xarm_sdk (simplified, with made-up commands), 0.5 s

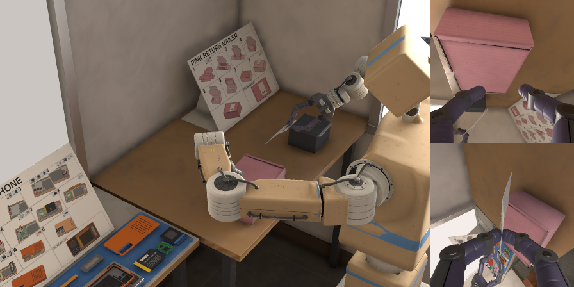R 447 -189 994, 63 52 -58, -66 -4 -75, 0, tips 0 -7 145, 0 4 145. L 498 113 956, 19 -61 -77, 96 29 0, 42, tips 0 29 146, 0 -29 147. Base. Camera -371 1386 2135, 48 -67 -57, -81 -58 0
right.set_servo_cartesian([447.3, -189.4, 993.6, -127.6, 18.3, -64.4])
right.set_gripper_position(0)
right.move_thumb(0.0, -7.3, 144.8)
right.move_index(0.0, 4.4, 145.5)
left.set_servo_cartesian([498.0, 113.2, 955.7, 179.9, 39.9, 107.0])
left.set_gripper_position(281)
left.move_thumb(0.0, 29.0, 146.4)
left.move_index(0.0, -29.2, 147.0)
base.move(0.0, 0.0, 0.0)

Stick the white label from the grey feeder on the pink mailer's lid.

right.set_servo_cartesian([461.5, -50.9, 995.0, -126.7, 17.6, -62.8])
right.move_thumb(0.0, 3.5, 139.5)
right.move_index(0.0, -12.1, 136.7)
left.set_servo_cartesian([498.2, 114.1, 955.5, 179.9, 39.9, 107.0])
left.set_gripper_position(280)
left.move_thumb(0.0, 29.1, 146.4)
left.move_index(0.0, -29.3, 146.9)
base.move(0.0, 0.1, 0.0)
